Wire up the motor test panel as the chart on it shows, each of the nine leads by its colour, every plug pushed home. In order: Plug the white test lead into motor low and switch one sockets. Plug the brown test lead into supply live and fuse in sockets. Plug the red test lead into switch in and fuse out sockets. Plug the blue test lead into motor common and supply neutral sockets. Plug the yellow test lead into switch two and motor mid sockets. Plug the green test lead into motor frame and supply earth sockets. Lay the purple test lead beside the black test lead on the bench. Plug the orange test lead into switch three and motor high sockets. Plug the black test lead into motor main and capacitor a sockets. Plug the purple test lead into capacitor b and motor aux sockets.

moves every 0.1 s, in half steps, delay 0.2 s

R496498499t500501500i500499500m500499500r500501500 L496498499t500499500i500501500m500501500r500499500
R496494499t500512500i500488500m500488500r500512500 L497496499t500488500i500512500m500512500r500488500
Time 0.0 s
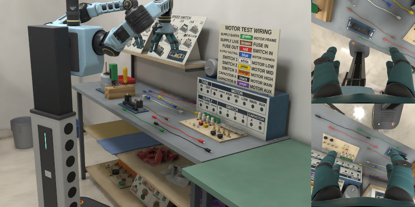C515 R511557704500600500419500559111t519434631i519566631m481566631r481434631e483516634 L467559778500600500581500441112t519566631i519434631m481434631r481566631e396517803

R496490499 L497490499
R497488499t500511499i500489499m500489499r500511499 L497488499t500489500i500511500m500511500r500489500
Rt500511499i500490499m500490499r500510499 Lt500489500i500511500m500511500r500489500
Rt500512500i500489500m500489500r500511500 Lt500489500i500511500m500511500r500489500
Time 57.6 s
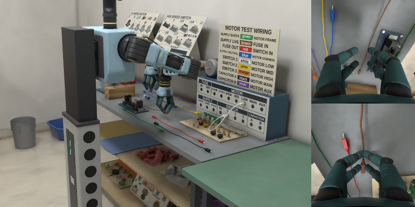C515 R514642738500600500590500543000t518496631i519506632m481510630r481489630e538572666 L496624792500600500426500433020t519518631i519482631m481482631r481518631e421557806

R552444490500488500500 L499498498
R562452490500486500500
R574470488499482498500e518472481
R585484488499480498500
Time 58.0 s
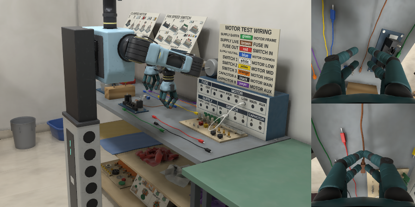C515 R519634737500600500589500546000t518496631i519506632m481510630r481489630e541568664 L496624792500600500426500433020t519518631i519482631m481482631r481518631e421557806

R591494486499478498500
R593496488500478500500
R593498488500478500500
R593498488500478500500
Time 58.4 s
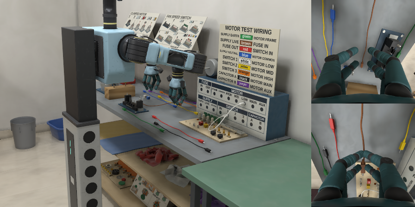C515 R532630735500600500583500556000t518496631i519506632m481510630r481489630e544564660 L496624792500600500426500433020t519518631i519482631m481482631r481518631e421557806

R591500488500480500500
R587498488501480497500
R575498490501482497500
R559498492501486497500
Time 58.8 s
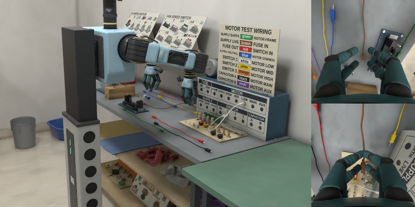C515 R548630734499600500575501566000t518496631i519506632m481510630r481489630e545563658 L496624792500600500426500433020t519518631i519482631m481482631r481518631e421557806

R536498493
hold
R505498496500498500500
hold
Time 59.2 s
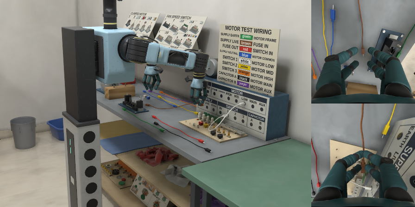C515 R559630733500600500569500572000t518496631i519506632m481510630r481489630e545563658 L496624792500600500426500433020t519518631i519482631m481482631r481518631e421557806

hold
hold
L498518501500496500500
L498540501500494500500
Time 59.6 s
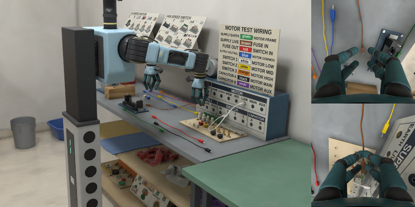C515 R560630733500600500569500573000t518496631i519506632m481510630r481489630e545563658 L496624792500600500426500433020t519518631i519482631m481482631r481518631e421557806

L497568503501490502500
L498586505502490499500
L497592503502490499500
L497590503
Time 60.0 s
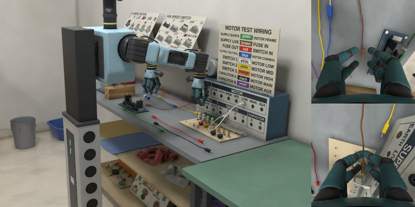C515 R560630733500600500569500573000t519496631i519506632m481510630r481489630e545563658 L496631793500600500429499430020t519518631i519482631m481482631r481518631e422559805

L496578501502496499500
L497564499
L497546499
L499530498
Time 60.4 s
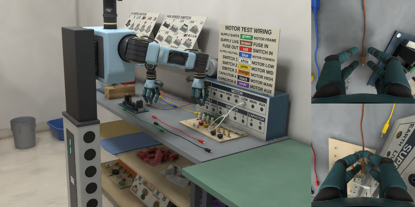C515 R560630733500600500569500573000t519496631i519506632m481510630r481489630e545563658 L496646794499600500431500427020t519518631i519482631m481482631r481518631e424564804

hold
hold
L499502496
R499500498
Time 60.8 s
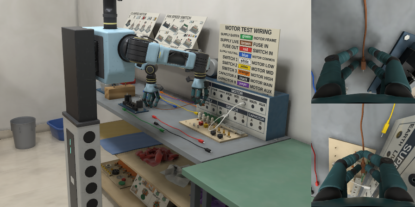C515 R560630733500600500569500573000t519496631i519506632m481510630r481489630e545563658 L496651794500600500431500427020t519518631i519482631m481482631r481518631e425567804

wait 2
Lt500496500i500505500m500505500r500495500
L499504498
Lt500496500m500505500r500495500
Lt500496500i500505500m500505500r500495500
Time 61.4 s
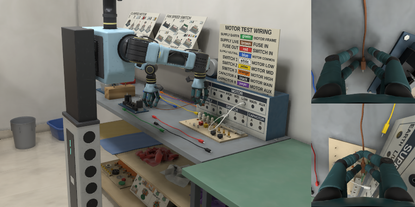C515 R560630733500600500569500573000t518496631i519506632m481510630r481489630e545563658 L496651794500600501431500427016t519516631i519484631m481484631r481516631e425567804

Lt500496500m500505500r500495500
Lt500495500i500505500m500505500r500495500
Lt500495500i500505500m500500499r500500499
Lt500495500i500505500m500500499r500500499
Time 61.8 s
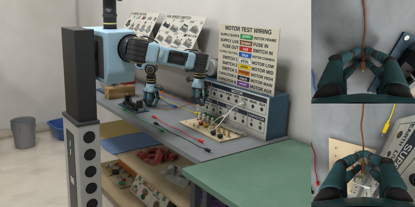C515 R560630732500600500569500573000t519496631i519506632m481510630r481489630e545563658 L496651794500600501431500427006t519511631i519489631m481487632r481513632e426567803

Lt500495500i500505500
Lt500495500i500505500
Lt500495500
Lt500494499i500506499
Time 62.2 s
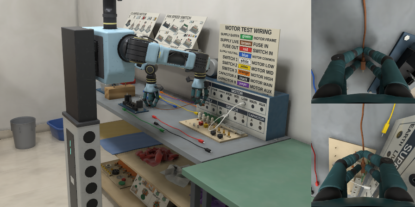C515 R560630732500600500569500573000t519496631i519506632m481510630r481489630e545563658 L496651794500600500431500427000t519507631i519492632m481487631r481514631e426567804

Lt500494499i500507499
Lt500493496i500511495m500508497r500492497
Lt500483490i500525485m500523489r500477489
Lt500474483i500537473m500535478r500466478
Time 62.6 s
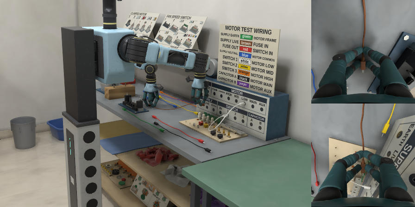C515 R560630732500600500569500573000t519496631i519506632m481510630r481489630e545563658 L496650794500600500431501427000t519506633i519492633m481487631r481514631e425566804

Lt500472481i500539469m500537474r500463474
Lt500473482m500536475r500464475
L496498495i500538470
L496492495
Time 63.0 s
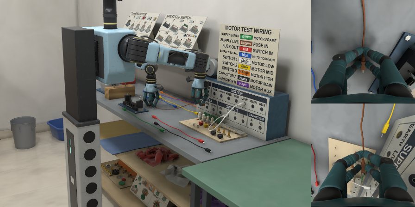C515 R560630733500600500569500573000t519496631i519506632m481510630r481489630e545563658 L496651794501600501431501427000t519504631i519494631m481490630r481511630e425567804

L498478494
L501466496e501484504
L502456495
L502456495
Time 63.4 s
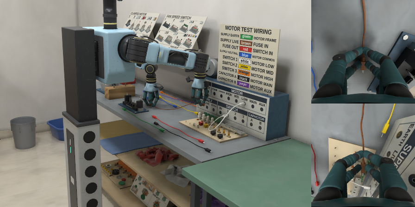C515 R560630733500600500569500573000t519496631i519506632m481510630r481489630e545563658 L496649794500600500431500427000t519504631i519494631m481490630r481511630e425566804

L502466493
hold
hold
hold
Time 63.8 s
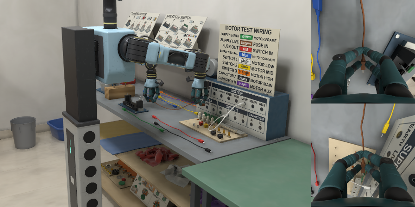C515 R560630733500600500569500573000t519496631i519506632m481510630r481489630e545563658 L496643793500600501431500427000t519504631i519494631m481490630r481511630e424563804

hold
R496494499 L501476497
R494488502 L504452494
R491480505502496499500 L509422488500504500500
R490478508503490501500 L513406483500512500500
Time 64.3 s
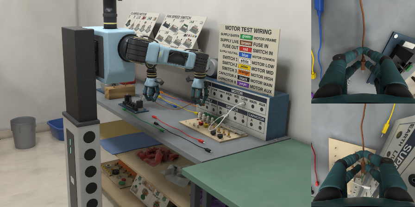C515 R559630733500600500569500573000t518496631i519506632m481510630r481489630e545563658 L496641793500600500431500427000t519504631i519494631m481490630r481511630e424563804

R491482505505476502500 L521406471500532500500
R492490501508462504500e504494492 L528416460500554500500
R492498496511448502500e507498483 L537432448499574503500
R494504494514438503500 L540442441499588503500
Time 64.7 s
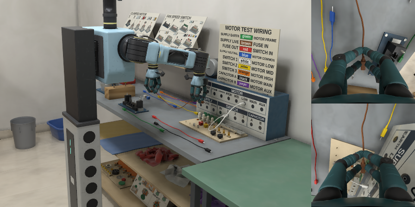C515 R558626734499600501563500578000t519496631i519506632m481510630r481489630e545562658 L499627790501600501424501434000t519504631i519494631m481490630r481511630e424559805

R494508494516432503500 L543448438501596502500e562486495
R495510493516432503500 L543450438500598500500
R493510492517432500500 L543452438500598500500
R493510492517432500500 L543452438498598501500
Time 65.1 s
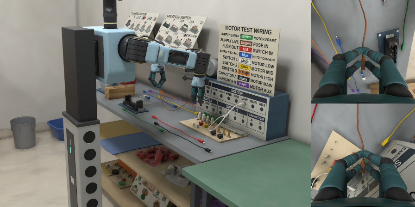C515 R557627734496600508533494594000t519496631i519506632m481510630r481489630e546562655 L506617781500600500402500478000t519504631i519494631m481490630r481511630e432557805

R493510492518432498500 L543452438498598501500
R494510494518432498500 L543452438498598501500
R495510493519432495500e503506478 L543454438500598500500e565480481
R496510495519434495500 L541454438499596498500
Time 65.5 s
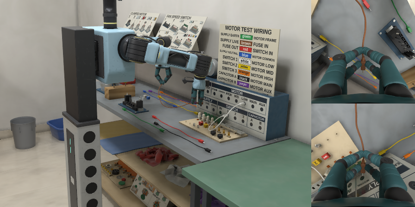C515 R556629733492598515495484599000t519496631i519506632m481510630r481489630e547564650 L513609771500600500406500534000t519504631i519494631m481490630r481511630e442555803

R499516498517440494500 L535458445499586498500
R505522507515452495500 L531464455499572498500
R514532516511468496500 L519476470500548500500
R521538524508482497500 L509488484500526500500
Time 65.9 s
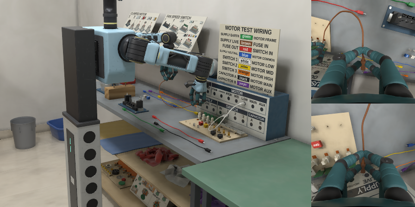C515 R556631733487597522459475588000t519496631i519506632m481510630r481489630e547565647 L520602762500600500436500577000t519504631i519494631m481490630r481511630e452552799

R521536524 L504494492
R516528520
R510514511
hold
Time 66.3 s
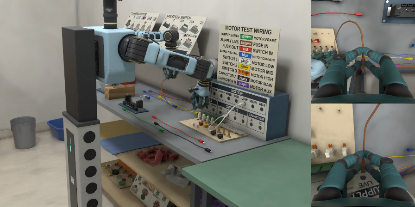C515 R559637737486596524449472582000t519496631i519506632m481510630r481489630e546568651 L522600759500600500449500586000t519504631i519494631m481490630r481511630e456551797

R500500500
R497500499499500498500 L497500499
hold
hold
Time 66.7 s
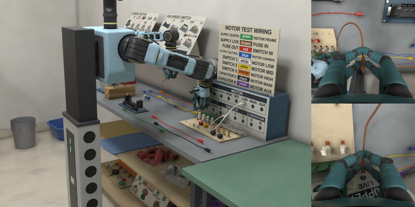C515 R560639738486596524449472582000t519496631i519506632m481510630r481489630e545569653 L522600759500600500449500586000t519504631i519494631m481490630r481511630e456551797

hold
L497498499500502500500
R497498499 L497500499
R498498501
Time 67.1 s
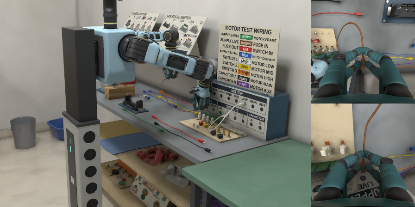C515 R560639738487596524449473582000t519496631i519506632m481510630r481489630e545569653 L522600759500600500449500586000t519503631i519494631m481490630r481511630e456551797

L497500499
hold
hold
R504500501
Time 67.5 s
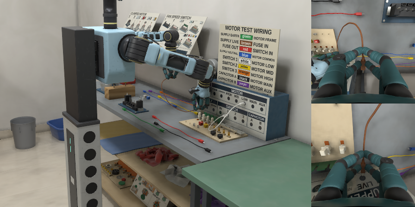C515 R560639738487596524449473582000t519496631i519506632m481510630r481489630e545569653 L522600759500600500450500586000t519503631i519494631m481490630r481511630e456551797

R510500503501500502500
R515500505
R513500506
R510498503
R507496502
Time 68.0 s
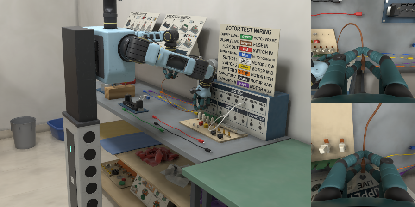C515 R562639739486596524449472582000t519496631i519506632m481510630r481489630e544569655 L522600759500600500450500586000t519503631i519494631m481490630r481511630e456551798

hold
R504496501
hold
hold
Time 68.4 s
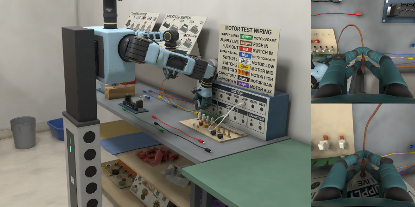C515 R563639740485596524449472582000t519496631i519506632m481510630r481489630e544569656 L522600759500600500450500586000t519503631i519494631m481490630r481511630e456551798

hold
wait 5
R506500504
R511500507
R519500510
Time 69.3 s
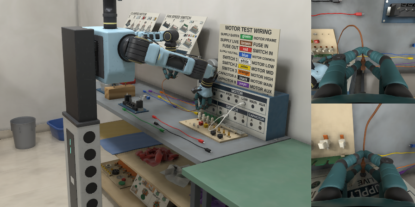C515 R563639740485596524449472582000t519496631i519506632m481510630r481489630e543569657 L522600759500600500450500586000t519503631i519494631m481490630r481511630e456551797

R521500511
hold
hold
hold
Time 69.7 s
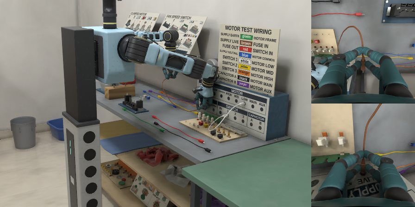C515 R565639741485596524449472581000t519497631i519506632m481510630r481489630e542569660 L522600759500600500450500586000t519503631i519494631m481490630r481511630e456551797

hold
R504500501t500527482i500462470m500464475
R499498498t500518488i500471480m500472483r500527484
Rt500500496i500493493m500491495r500509495
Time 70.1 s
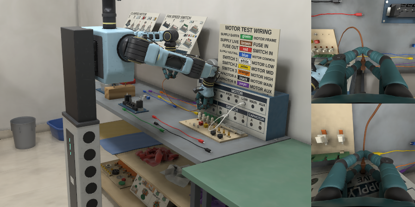C515 R566639741485596524449472581000t519497631i519506632m481510630r481489630e542569661 L522600759500600500450500586000t519503631i519494631m481490630r481511630e456551797

R499496496t500487500i500510499m500506500r500495500
R495488491t500486501i500513500m500508501r500493501
R485476482500500500500i500515501m500508501r500493501
R471458468i500508501m500504501 L499498496
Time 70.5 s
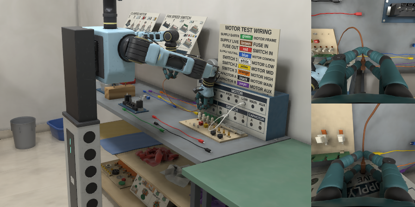C515 R566639741486596524449472582003t519489630i519509630m481514630r481487630e543569660 L522600759500600500450500586000t519503631i519494631m481490630r481511630e456551797

R463438450497500499500t500499500i500502500m500501500r500498500e529468434 L500500489499500498500
R458416430490500495500 L513510470494500496500
R456400414485502493500r500501500 L531522451491498493500
R460386400477502489500i500499500 L562532437487498492500
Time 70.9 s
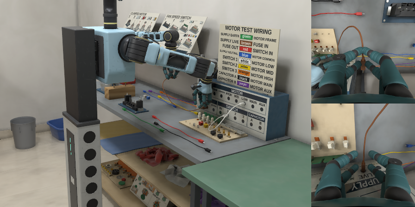C515 R562632736487596524449473582021t519482631i519519631m481519631r481481631e546567652 L522600758500600499450501586000t519503631i519494631m481490630r481511630e456551797

R461378393472502487500 L588538438486498490500
R466382393470502487500 L608540459486500490500
R469394403472502487500 L614542486488500491500e567518439
R476420428478502491500 L598542507e555512446
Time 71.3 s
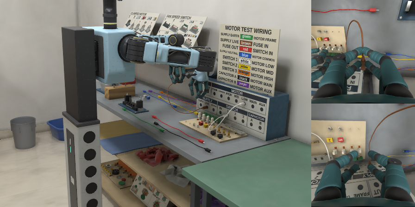C515 R555613720494599513449486585020t519482631i519518631m481518631r481482631e550557638 L533605749504600492449509586000t519503631i519494631m481490630r481511630e463555793

R483446453485502493500 L576544517
R489472476 L550538516
R494488489494500500500 L533530514
L518518508
